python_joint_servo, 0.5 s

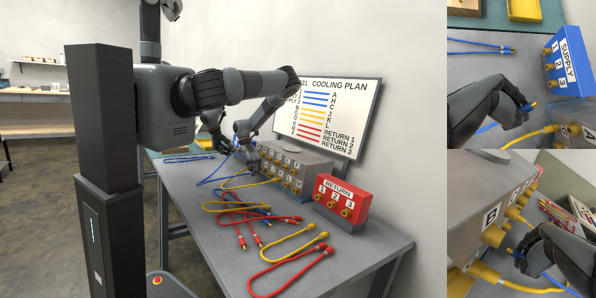R joints 94 45 -116 89 -85 81 -2, 484 -181 869, 15 4 -99, -45 -89 -10, 9, tips 18 36 122, 25 63 124, 6 61 124, -14 43 57. L joints 94 47 -102 109 -117 49 10, 501 -31 931, 36 -74 -57, -23 -66 71, 9, tips 16 -32 123, 24 -57 126, 6 -57 124, -13 -42 57. Torso joints 685. Base. Camera -397 -628 1279, 77 56 -30, 60 -80 8
right.servo_j([1.638, 0.782, -2.029, 1.559, -1.484, 1.422, -0.042])
right.gripper.move(0.009)
right.move_thumb(0.018, 0.036, 0.122)
right.move_index(0.025, 0.063, 0.124)
right.move_middle(0.006, 0.061, 0.124)
right.move_ring(-0.014, 0.043, 0.057)
left.servo_j([1.632, 0.820, -1.784, 1.907, -2.037, 0.857, 0.173])
left.gripper.move(0.009)
left.move_thumb(0.016, -0.032, 0.123)
left.move_index(0.024, -0.057, 0.126)
left.move_middle(0.006, -0.057, 0.124)
left.move_ring(-0.013, -0.042, 0.057)
torso.move(0.685)
base.move(0.000, 0.000, 0.000)

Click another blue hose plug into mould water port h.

right.servo_j([1.630, 0.782, -2.028, 1.505, -1.486, 1.423, -0.099])
right.gripper.move(0.000)
right.move_thumb(0.021, 0.062, 0.109)
right.move_index(0.024, 0.046, 0.118)
right.move_middle(0.006, 0.049, 0.118)
right.move_ring(-0.013, 0.043, 0.057)
left.gripper.move(0.000)
left.move_thumb(0.021, -0.065, 0.108)
left.move_index(0.022, -0.034, 0.116)
left.move_middle(0.006, -0.042, 0.116)
left.move_ring(-0.013, -0.041, 0.057)
